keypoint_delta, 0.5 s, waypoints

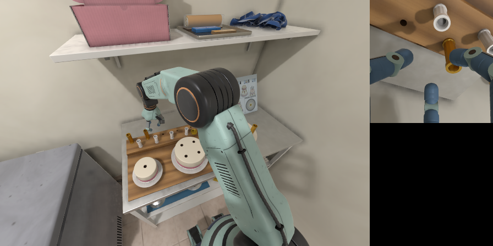R -186 517 498, -12 99 11, -96 -8 -28, 46, tips 0 -31 146, 27 16 147, -27 16 147. Base. Head -21 45. Camera 683, 0 71 71, 100 0 0

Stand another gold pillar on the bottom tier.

R438517502497501507495500487t500499500i500500500m499501499 B500500500
